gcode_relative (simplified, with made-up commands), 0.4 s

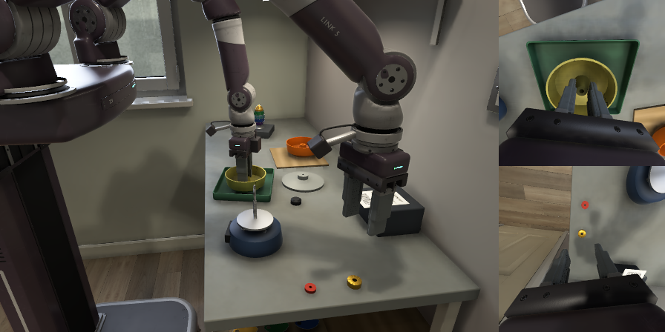R 576 -296 143, -1 0 -100, -33 94 0, 47. L 409 100 39, 1 0 -100, 40 92 0, 24. Base. Camera 363 -721 437, 7 91 -41, 100 -8 -2

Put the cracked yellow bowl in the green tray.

T2 G91 G1 X0.3 Y0.1 Z0.5 A0.0 B0.0 C0.0 S53.2
